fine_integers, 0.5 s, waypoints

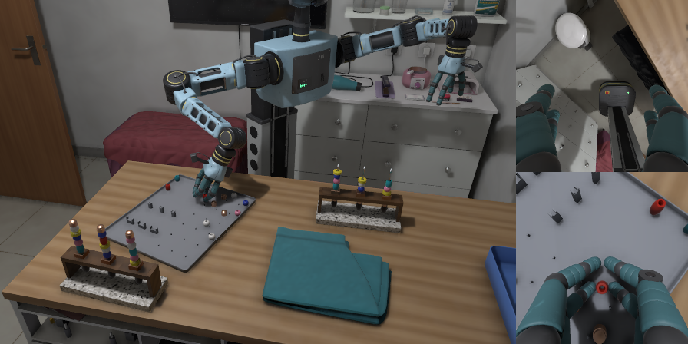R 210 -574 879, -23 -45 -87, -89 45 0, 2, tips 19 -8 131, 19 10 131, -19 16 131, -19 -16 132. L 562 184 1140, 0 0 -100, 0 -100 0, 112, tips 19 66 131, 19 -66 131, -19 -66 131, -19 66 131. Base. Camera 1225 -1138 1657, -67 53 -52, 62 78 0
21027,-57401,87947,13957,-22751,3744,244,1857,-846,13113,1857,1018,13114,-1857,1593,13095,-1857,-1557,13152,56156,18426,113950,-31398,-20,27,11170,1856,6611,13104,1857,-6609,13103,-1857,-6609,13104,-1857,6615,13101,0,0,0

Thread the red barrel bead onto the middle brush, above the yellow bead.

23197,-55632,91723,13972,-22765,3769,0,1857,92,12747,1857,-302,12552,-1857,403,12684,-1857,-235,12639,56170,18471,113952,-31408,-17,14,11170,1856,6611,13104,1857,-6609,13103,-1857,-6608,13104,-1857,6615,13101,15,0,3
